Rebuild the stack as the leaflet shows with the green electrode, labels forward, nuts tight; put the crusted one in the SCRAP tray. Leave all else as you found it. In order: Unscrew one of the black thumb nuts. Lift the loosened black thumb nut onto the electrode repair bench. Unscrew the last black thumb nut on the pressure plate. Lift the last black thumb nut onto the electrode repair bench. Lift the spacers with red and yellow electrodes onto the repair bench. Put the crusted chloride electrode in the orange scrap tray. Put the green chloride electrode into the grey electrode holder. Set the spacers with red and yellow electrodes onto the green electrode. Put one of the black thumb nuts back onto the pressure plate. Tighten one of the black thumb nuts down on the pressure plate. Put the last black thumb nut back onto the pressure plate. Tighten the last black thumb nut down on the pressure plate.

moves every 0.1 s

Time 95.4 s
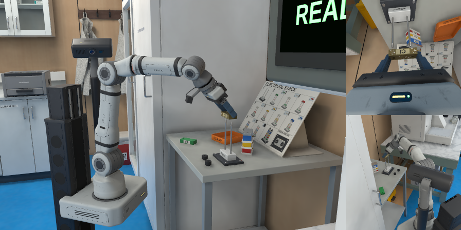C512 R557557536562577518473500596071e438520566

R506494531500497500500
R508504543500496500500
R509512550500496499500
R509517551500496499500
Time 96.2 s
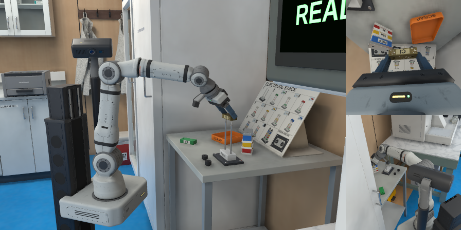C512 R564570575559577525461500592071e437520570

R508526547500495500500
R508526547500495500500
R507526545501496500500
R507527540501496500500
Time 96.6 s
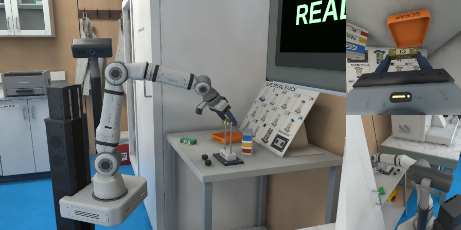C512 R568581595557577529456500590071e442521572

R504526527500496500500
R502522513
R501513504
R500504501
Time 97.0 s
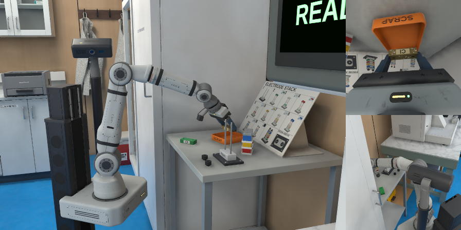C512 R569589600557577530453500588071e446521574

hold
hold
R499507498500498500500
R498515497
R498519498500498500500
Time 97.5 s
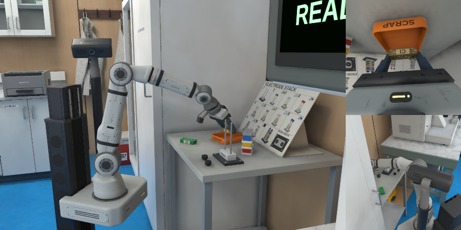C512 R568592600556577531451500587071e447522574

R498519500500498500500
R499518500500498500500
R500515500500498500500
R500509500
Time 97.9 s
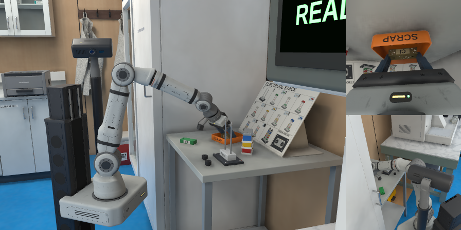C512 R568600600555577533449500586071e449522574

hold
R499501500
hold
R500501500500500500510
R500501500500500500505
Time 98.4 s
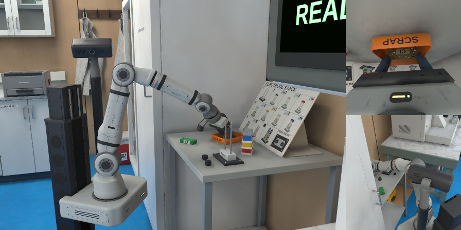C512 R568600600555576533449500586071e449522574

hold
hold
hold
hold
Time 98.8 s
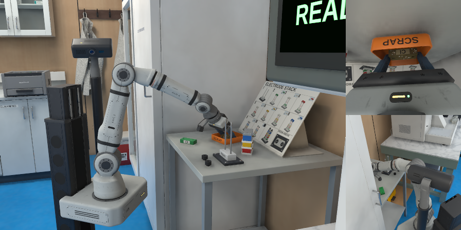C512 R568601600555576533449500586076e449522574

hold
hold
R500489500
R499478500500499500500
R495473499500497500500
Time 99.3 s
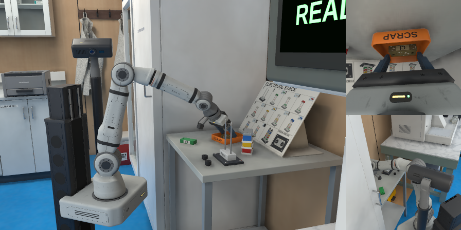C512 R568596600555576534448500586076e448522573

R489477497499495501516
R476486493499493501500
R462497489499490502500
R452503486499487502500
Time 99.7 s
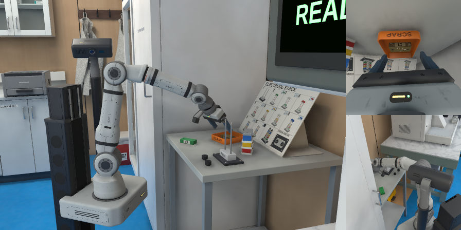C512 R558590597550578538440500580092e439520572

R448505485499486502500
R446505485498486502500
R446505485498486502500
R447505485498486503500
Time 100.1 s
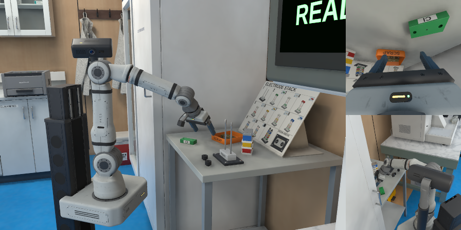C512 R535592590540579545425501566092e423519572

R449505485498487503500
R458504488498489502500
R470503491498492501500
R484502495499496501500
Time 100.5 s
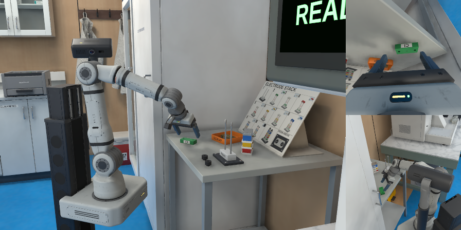C512 R518594585531581549415501553092e412520575

hold
hold
hold
R503507508500499501500
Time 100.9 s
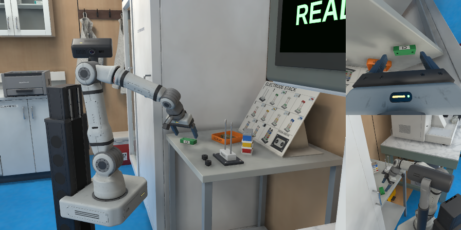C512 R516594585530582549415500552092e412520575

R505514515
R507519517
R506517514
R504510508
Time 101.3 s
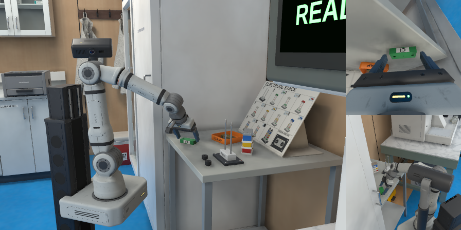C512 R519601591529582549414499551092e416520573

hold
hold
R500500500500500500470
hold
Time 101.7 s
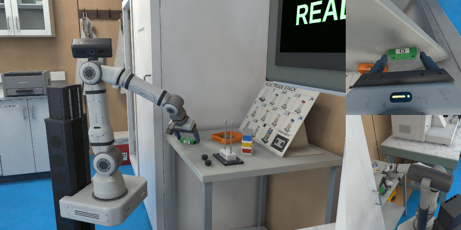C512 R519602592529582549414499551092e416520573

hold
hold
hold
hold
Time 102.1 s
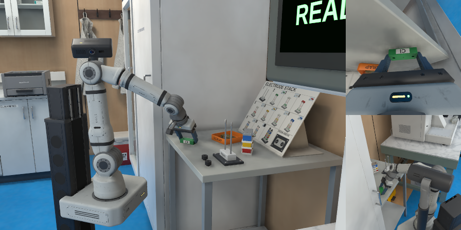C512 R519602592529582549414499551071e417520573

hold
hold
R501490499500501499500
R503479497500503499500
R508470488500507500500
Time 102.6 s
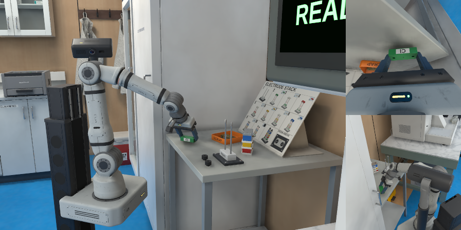C512 R520597591531582549415500553071e414520573

R515466477500511501500
R521465468500513500500
R524466464500514500500
R526467463500515500500
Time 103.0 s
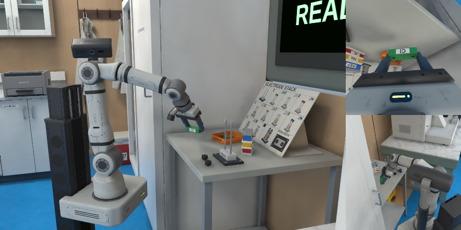C512 R528583579538582543426499567071e416520574

R526468463499515500500
R525467463499514499500
R525467462500514499500
R525467461500515500500
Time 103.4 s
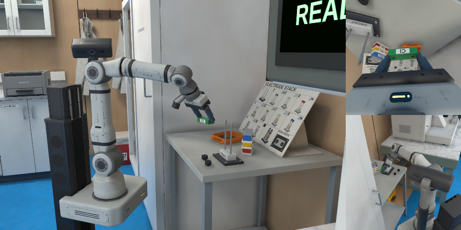C512 R538569563547582534442500581071e423519573

R525469461500515500500
R527476459499514500500
R528483457499514499500
R527490458500513499500
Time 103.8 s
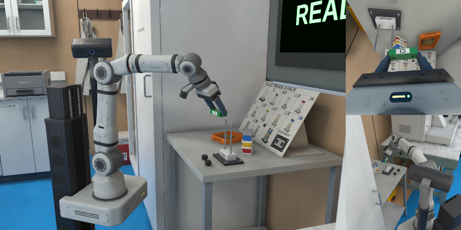C512 R550558546552582523461500592071e435520568

R523495463500511499500
R515504475500508500500
R508510488499506500500
R502508497
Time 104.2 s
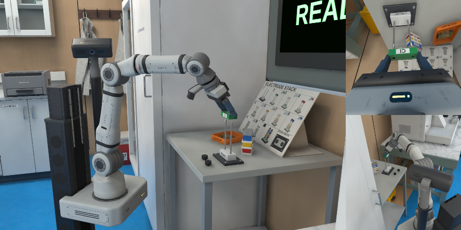C512 R557559534555582516473500596071e442521564

hold
hold
R500500500
R500501500
R499503500
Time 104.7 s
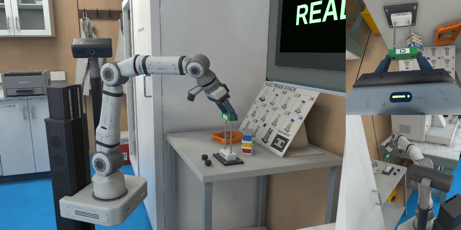C512 R557560534555582515473500596071e441521565

R498506500501501500500
R499507500
R500506500500501500500
R500504500
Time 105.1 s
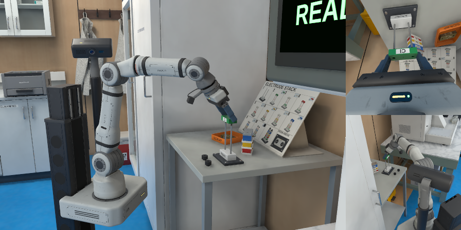C512 R557562534555582515474499597071e441521565

hold
R500500500
hold
R500501500
R500510500
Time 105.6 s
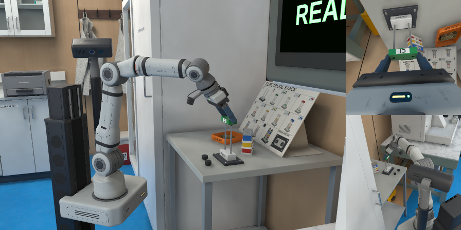C512 R557564534555582515475500597071e441521565

R500520500
R500529501
R500544501
R499540500
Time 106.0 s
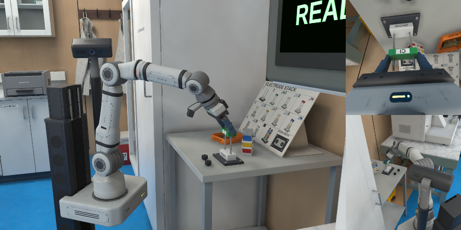C512 R557577534555582515475500597071e441521565

R499536500
R500534500
R500530500
R499522500
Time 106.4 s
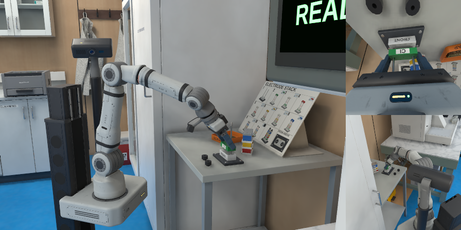C512 R557591534555582515475500597071e443521564

R499514500
R499506500
R500502500
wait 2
R500501500500500500521
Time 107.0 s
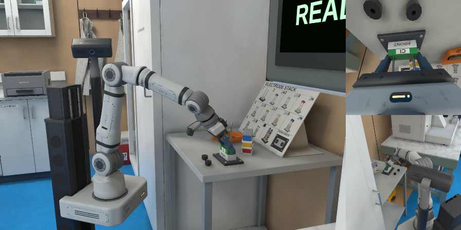C512 R557593534555582515475500597071e443521564

hold
hold
hold
hold
